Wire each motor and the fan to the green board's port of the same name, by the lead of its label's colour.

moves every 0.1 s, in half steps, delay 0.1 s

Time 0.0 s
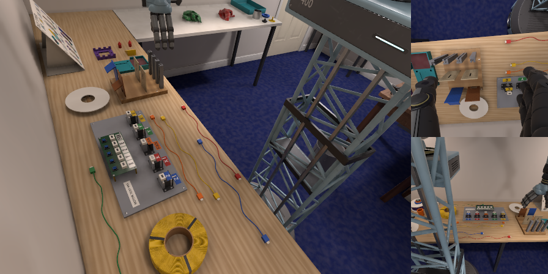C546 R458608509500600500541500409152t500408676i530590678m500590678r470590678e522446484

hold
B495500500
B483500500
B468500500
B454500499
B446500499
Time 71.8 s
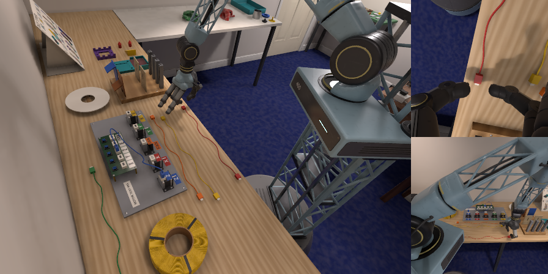C546 R492675481500600501428501431030t500472658i530624658m500526660r470624657e548505492

R499532498500498500500
R499540498
R502540499
R501534502e487528506
R500526500e492522506
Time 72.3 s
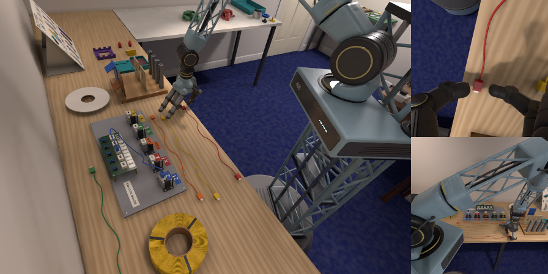C546 R493683481500600501428501430030t500472658i530624658m500526660r470624657e544511491

R500520500e493516503
R502514499e493510499
R500508500e495506498
R500504500e496502497
Re499500498
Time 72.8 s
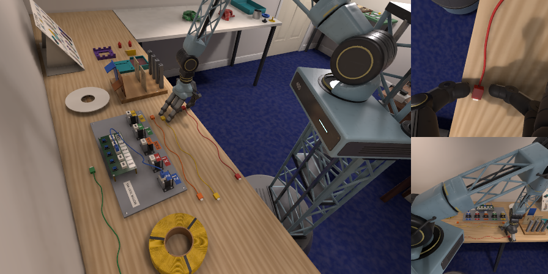C546 R493688481500600501428501430030t500472658i530624658m500526660r470624657e542515492

hold
Rm500500501
Rt500501500m500499501
R501502502t500504500m500496501
R499504503
Rt500504500m500495500
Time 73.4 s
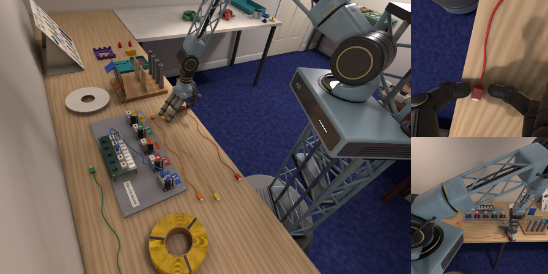C546 R493688481500600501428500430026t500474658i530624658m500524660r470624657e542515492

Rt500503500m500495500
Rt500503500
Rt500503500m500496501
Rt500503500m500496501
Rt500504500
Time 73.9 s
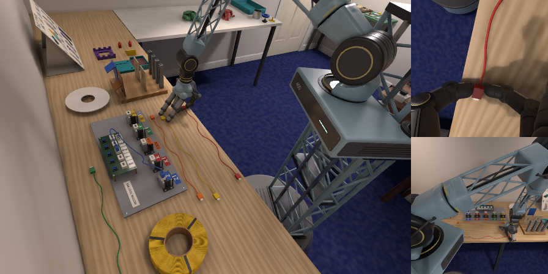C546 R492688481500600501428501430017t500477658i530624658m500518660r470624657e542515492

Rt500500499m500499500
Rt500501499i500498502m500496498r500498502
Rt500503498i500494505m500494497r500493506
Ri500491508r500492507
Rt500504498i500491507m500493497r500492507
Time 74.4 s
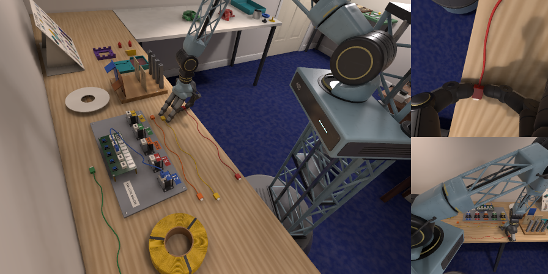C546 R492688481500600501428500430014t500478657i530622659m500516659r470622660e542515492

Rr500492507
R504502503t500504499i500492506m500494498r500490507
R504494503i500492506r500490507
R503482501t500503499i500492506m500495498r500491507
R495460489503498496500t500503499i500492505
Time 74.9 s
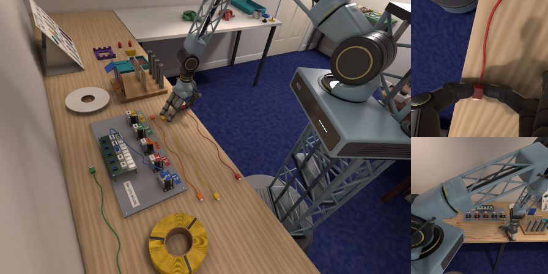C546 R492687481499600500428499430014t500479657i530614665m500516659r470612667e543515493

R485438472501494497500i500492505m500495498
R471420447499490498500i500492505
R464414433499490498500i500492505
R457414423500488500500i500494503r500502499
R453418418500486500500
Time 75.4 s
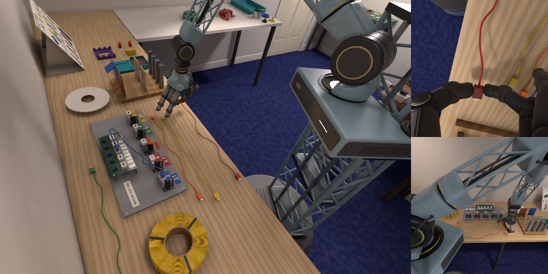C546 R485667468499600500434500425014t500479657i530602673m500516660r470608670e545500485

R450428413500486500500e493470466
R447442408499486498500t500502499i500499500m500496498r500502499
R442456401497488499500
R440468396498488501500
R441482395498486501500
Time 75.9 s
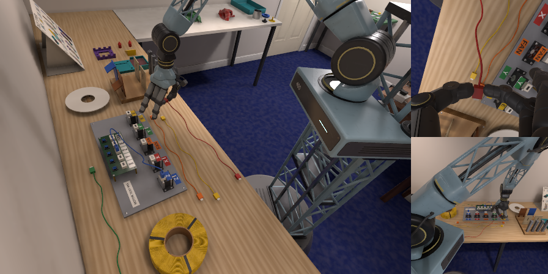C546 R472653446500600499443499418014t500479657i530599674m500516660r470609669e542495477

R439490394498486501500e451522452
R439496394498488501500e448528451
R438496392498488501500e448530447
R438498392499488503500e447534445
R436500393501486502500
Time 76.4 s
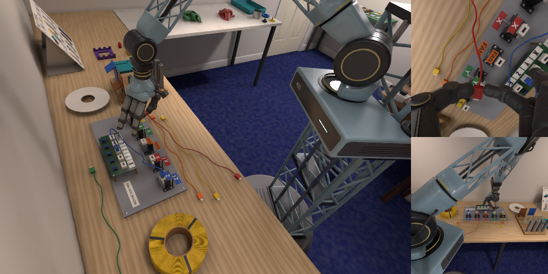C546 R456651419500600499453499412014t500479657i530599674m500516660r470608670e529500464

R433502397498486501500
R432504397498488501500
R432508399499488503500
R443514399499486503500e456552439
R478524406499484503500e467542449
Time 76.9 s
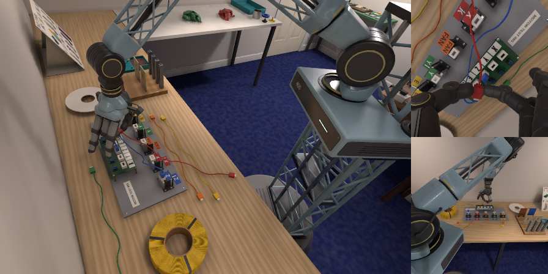C546 R437653389499600498465498406014t500479657i530599674m500516660r470608670e513515445

R517536419499484503500e478524457
R549542439499484503500
R562546457498488501500
R550550479498492501500
R529548491
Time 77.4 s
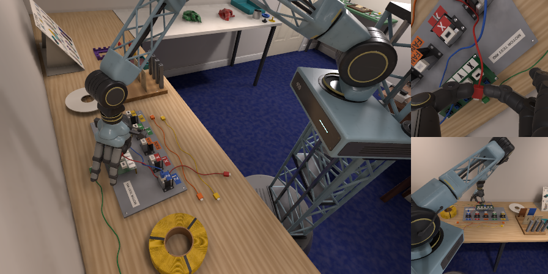C546 R445663375499600497476497403014t500479657i530599674m500516660r470608670e510518438

R513538498
R503526501
R498512501
R500504500
hold
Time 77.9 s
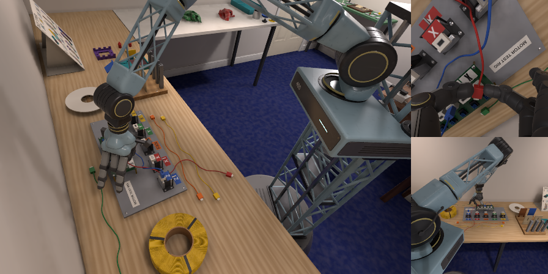C546 R447670374499600497476497403014t500479657i530599674m500516660r470608670e508521436

hold
hold
hold
hold
hold
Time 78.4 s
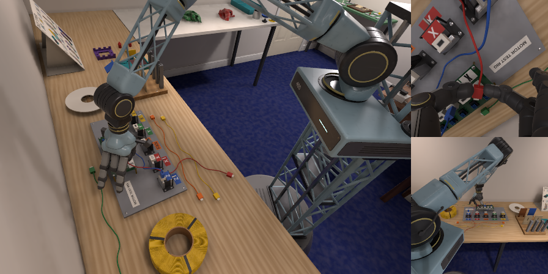C546 R448670374499600497476497403014t500479657i530599674m500516660r470608670e508521436

R499500503
hold
hold
hold
R502502499t500502500i500501500r500503498
R502508499501500502500t500501500i500503499r500504497
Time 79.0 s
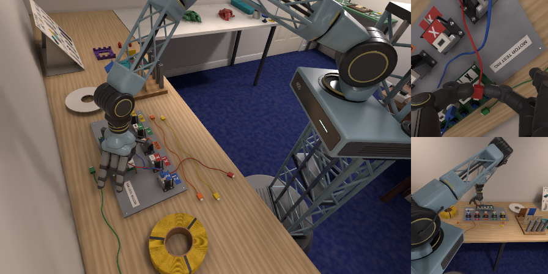C546 R447670374499600497476497403014t500479657i530599674m500516660r470608670e508521436

R500512500502500504500i500505497m500497498r500505497
R500514500503500505500i500506496r500505496
R502514499i500507496r500505496
R502512499t500501500i500507496m500498499
R501510502501502502500i500506497r500500499
